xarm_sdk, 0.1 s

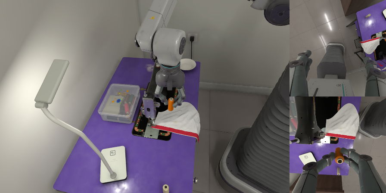R 442 -463 225, 1 1 -100, -50 86 0, 12, tips 0 -13 146, 12 14 147, -12 17 147. L 412 -52 492, 0 0 -100, 0 -100 0, 126, tips 0 75 145, 12 -74 147, -12 -74 147. Camera 820 -228 727, -50 -47 -72, -60 79 -10
right.set_servo_cartesian([441.7, -462.6, 224.6, 180.0, 0.7, -149.9])
right.set_gripper_position(80)
right.move_thumb(0.0, -13.4, 145.7)
right.move_index(11.5, 14.3, 146.9)
right.move_middle(-11.5, 16.9, 146.7)
left.set_servo_cartesian([411.6, -51.6, 492.3, -179.9, 0.2, 0.0])
left.set_gripper_position(850)
left.move_thumb(0.0, 75.1, 145.4)
left.move_index(11.5, -74.0, 146.6)
left.move_middle(-11.5, -74.0, 146.6)

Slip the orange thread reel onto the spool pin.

right.set_servo_cartesian([402.8, -483.9, 249.8, 179.8, 0.0, -149.9])
right.set_gripper_position(0)
right.move_thumb(0.0, -5.6, 142.6)
right.move_index(11.5, 7.8, 144.9)
right.move_middle(-11.5, 10.7, 144.8)
left.set_servo_cartesian([411.8, -51.1, 492.4, -180.0, 0.1, 0.0])
